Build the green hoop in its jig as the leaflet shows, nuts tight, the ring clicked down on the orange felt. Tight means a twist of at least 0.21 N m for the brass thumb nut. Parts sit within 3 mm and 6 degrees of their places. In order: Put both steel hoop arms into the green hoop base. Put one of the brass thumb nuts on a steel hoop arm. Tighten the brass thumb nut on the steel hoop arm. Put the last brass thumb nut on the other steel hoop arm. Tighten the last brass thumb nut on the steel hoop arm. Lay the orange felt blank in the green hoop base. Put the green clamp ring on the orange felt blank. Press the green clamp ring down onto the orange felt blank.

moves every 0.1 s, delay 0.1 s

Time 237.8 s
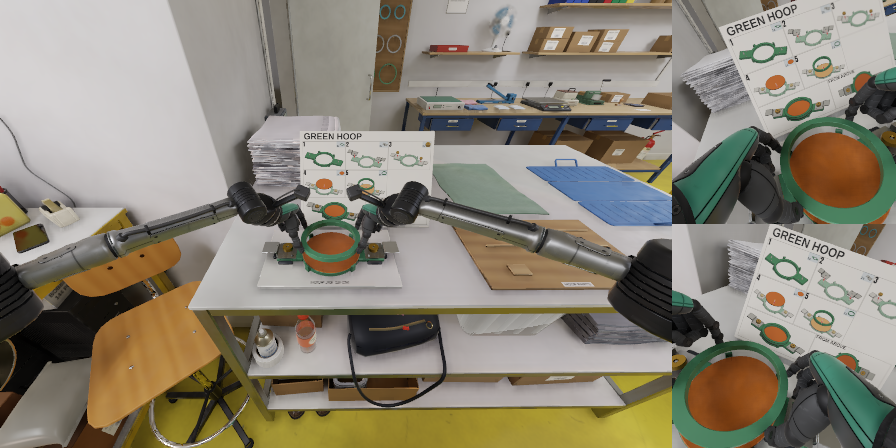C538 R515606370466594500502500600050t512502624i513592625m506543573r490540564l479539558e597554289 L480606370534594500500500400051t512498624i514408625m507457573r491459565l479461559e401555286 E500538

hold
hold
hold
hold
hold
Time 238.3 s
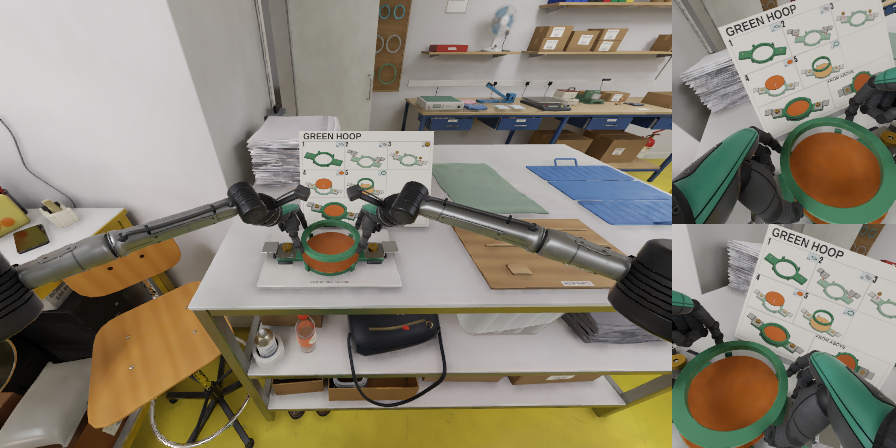C538 R515606370466594500502500600050t512502624i513592625m506543573r490540564l479539558e596554289 L479606370534594500500500400051t512498624i514408625m507457573r491459565l479461559e400555286 E500538

hold
hold
R497500499 L503500498
R496503496 L503503496
R496506494 L503506494
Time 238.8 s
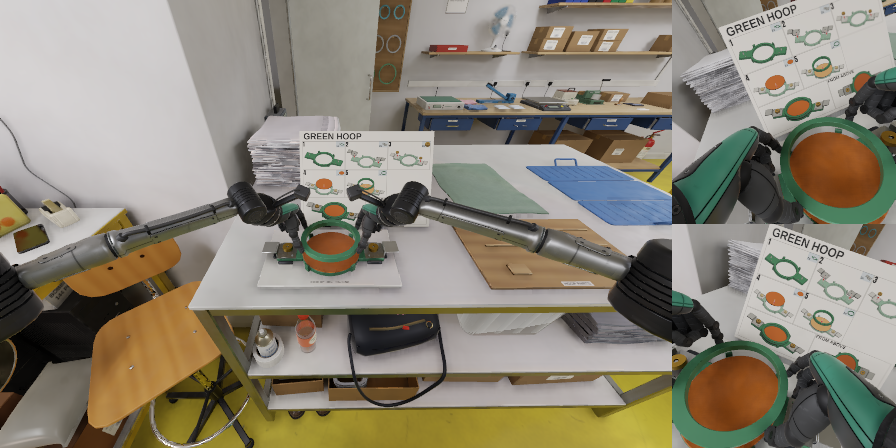C538 R515606370466594500502500600050t512502624i513592625m506543573r490540564l479539558e596554289 L479606370534594500500500400051t512498624i514408625m507457573r491459565l479461559e400555286 E500538

R496507495 L503507495
R496507497 L503507497
R497508499 L504507499
R497508499 L504507499
R497508499 L504507499
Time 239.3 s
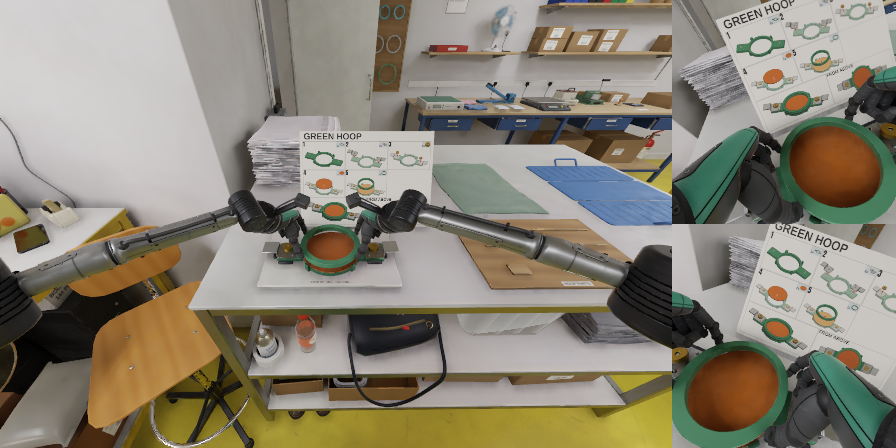C538 R515610369466594501502500600051t512502624i513592625m506543573r490540564l479539558e596556289 L479610369534594500500500400051t512497624i513408625m507457573r491459565l479461559e400557286 E500538

R496506499 L503506499
R496503499 L504503499
hold
L504499499
hold
R498499499i502498500 L503499499
R500499499t503500500i502499500m500500501r500500501l500500501 L500498499t503500500i502501500
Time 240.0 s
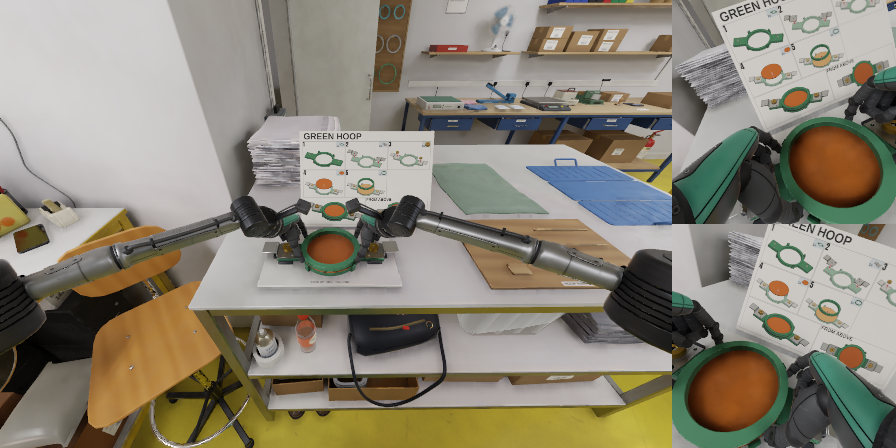C538 R515613369466594500502500600051t512502624i513592625m506543573r490540564l479539558e596557288 L479612369534594500500500400051t512498624i513408625m507457573r491459565l479461559e400558285 E500538

R503497499500498500500t503499500i502501500 L498496499500500499500t503502500i502499500m500500501r500500501l500500501
R504493500t502498500i501502500r500500502 L496492499i501498500
R504489500m500500501 L496489499t502502500
R500488501499499501500 L499487499499499500500i500499500m500500501
R495489501498498501500 L505488500498499500500
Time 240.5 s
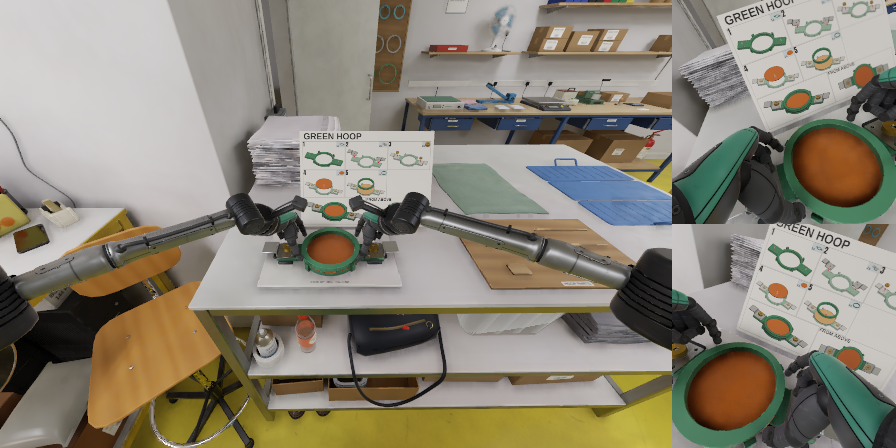C538 R516610369466594500500500600053t515501624i515593625m506543574r490540566l479539559e597556288 L478610368535594500500500400053t515499624i515406625m507457574r491459566l479461559e399557285 E500538

R490493501497499500500 L511492500497500500500
R488497501497500500500 L512498501496500500500
R492499501 L508500501
R497499500
hold
